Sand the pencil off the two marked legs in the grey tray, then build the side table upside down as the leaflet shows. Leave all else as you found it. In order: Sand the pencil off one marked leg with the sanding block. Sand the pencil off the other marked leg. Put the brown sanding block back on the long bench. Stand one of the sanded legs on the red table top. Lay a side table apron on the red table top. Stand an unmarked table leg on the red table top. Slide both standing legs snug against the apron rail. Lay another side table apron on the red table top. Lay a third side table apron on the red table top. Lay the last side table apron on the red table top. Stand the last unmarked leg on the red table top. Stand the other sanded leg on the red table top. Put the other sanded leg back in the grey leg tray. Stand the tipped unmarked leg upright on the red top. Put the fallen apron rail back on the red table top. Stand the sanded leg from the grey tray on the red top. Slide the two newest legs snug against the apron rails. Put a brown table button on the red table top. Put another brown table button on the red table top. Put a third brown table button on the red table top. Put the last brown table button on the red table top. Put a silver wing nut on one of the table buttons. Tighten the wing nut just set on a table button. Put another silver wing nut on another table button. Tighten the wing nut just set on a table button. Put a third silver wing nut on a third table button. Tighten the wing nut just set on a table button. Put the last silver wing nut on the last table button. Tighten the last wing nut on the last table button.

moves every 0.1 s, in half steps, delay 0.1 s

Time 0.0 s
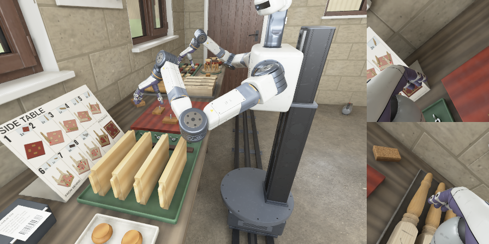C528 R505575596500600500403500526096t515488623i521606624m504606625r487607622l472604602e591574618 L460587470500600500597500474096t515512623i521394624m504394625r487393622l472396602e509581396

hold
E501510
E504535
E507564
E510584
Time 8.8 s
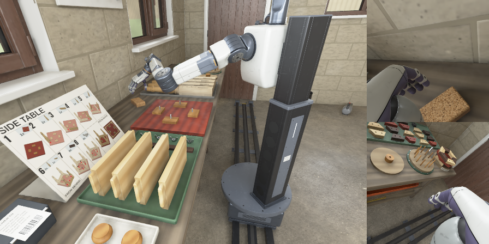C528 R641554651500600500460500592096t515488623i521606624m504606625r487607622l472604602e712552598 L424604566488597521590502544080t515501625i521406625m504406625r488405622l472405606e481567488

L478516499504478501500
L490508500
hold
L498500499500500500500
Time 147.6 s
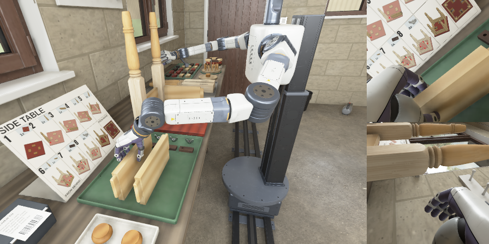C528 R458570600413547487485448416061t515509624i521584626m504584626r487585621l473587609e580546649 L456607389500600500595500467017t515469625i521437626m504438626r488437622l472434610e558558388

Lt501485494i499505497m501501497
L500496500t502481493i499509497m500504498r500503499
L500476500r500504498e501484494
L500456500i500511497m500505499r500505498l500501500
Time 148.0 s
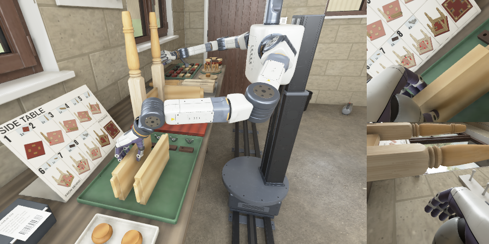C528 R458570600413547487485448416061t515509624i521584626m504584626r487585621l473587609e580546649 L456607390500600500595500467015t516467624i521436625m504437624r487439622l472438609e558558388

L500444500t500484495
L502448502r501502499
L500466500r501502499
hold
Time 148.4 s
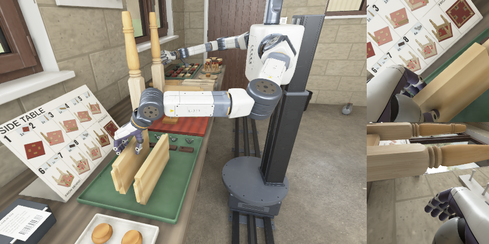C528 R458570600413547487485448416061t515509624i521584626m504584626r487585621l473587609e580546649 L456599390500600500595500467015t517467624i521436625m504438625r487440621l472439609e559554387

L500496500
hold
hold
hold
L502478510498508502500
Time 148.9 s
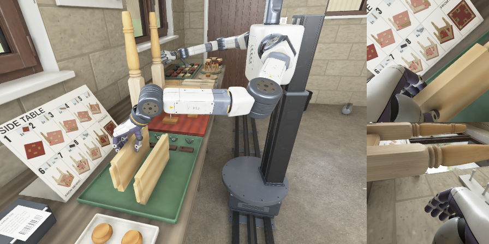C528 R458570600413547487485448416061t515509624i521584626m504584626r487585621l473587609e580546649 L456597389500600500595500467015t517467624i521436625m504438625r488440621l472439609e559554387

L504462525495518503500
L514462555495528503500t498483494
L524478583495536503500
L533494602496540501500
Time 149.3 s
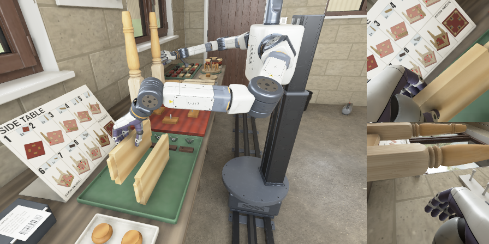C528 R458570600413547487485448416061t515509624i521584626m504584626r487585621l473587609e580546649 L456592394498600498591501458015t516467624i521436625m504438625r488440621l472439609e559553386

L538500609496540501500
L542504610496540499500
L544506606498540498500
L543508604500542498500e495506503
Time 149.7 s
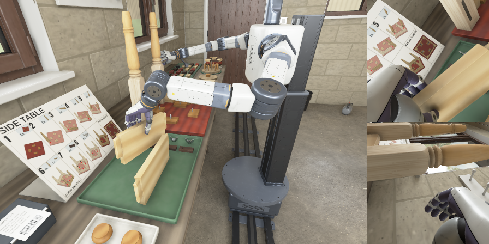C528 R458570600413547487485448416061t515509624i521584626m504584626r487585621l473587609e580546649 L463592414496600495577500436015t516467624i521437625m504438625r488440621l472439609e561554385

L542508597500540498500
L539506591500540498500
L540506585501540496500
L536506580501542496500
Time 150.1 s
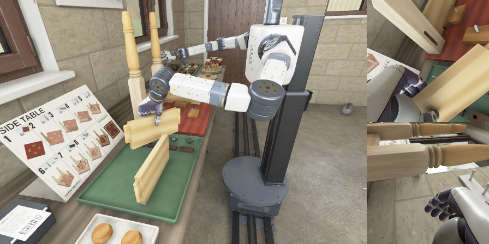C528 R458570600413547487485448416061t515509624i521584626m504584626r487585621l473587609e580546649 L471594433496600495557498418015t516467624i521437625m504438625r488440621l472439609e560555386

L535506574501540496500
L532504568503540496500
L529504563503540496500
L525502559503542496500
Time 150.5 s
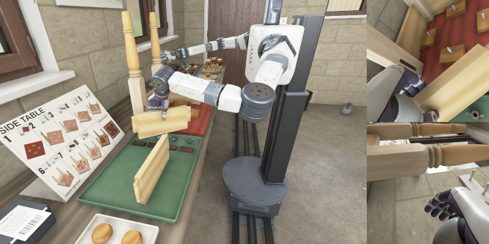C528 R458570600413547487485448416061t515509624i521584626m504584626r487585621l473587609e580546649 L478596448498600497532498405015t516467624i521437625m504438625r488440621l472439609e556559390

L522502556503540496500
L520502552503540496500
L517502549503540496500
L513504545503540496500
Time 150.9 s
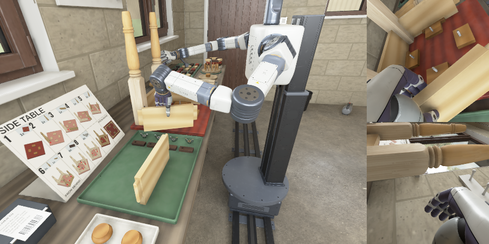C528 R458570600413547487485448416061t515509624i521584626m504584626r487585621l473587609e580546649 L483596459499600499505499400015t516467624i521437625m504438625r488440621l472439609e550562395

L509504544503540496500
L506504539503538496500t499484495m500505498e462502539
L504504537503538496500
L504502529503530496500
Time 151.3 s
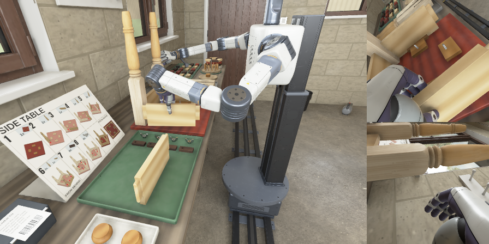C528 R458570600413547487485448416061t515509624i521584626m504584626r487585621l473587609e580546649 L485598467501600500479500402015t516467624i521437625m504438625r488440621l472439609e543564403

L503502521502522498500
L500498510
L499498504500504500500
hold
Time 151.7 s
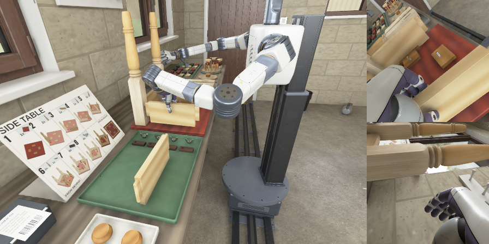C528 R458570600413547487485448416061t515509624i521584626m504584626r487585621l473587609e580546649 L485598472503600501463502407015t515468624i521437625m504438625r488440621l472439609e539564408

hold
hold
L499512506500496500500
L498524512498494502500
L498530512498494502500
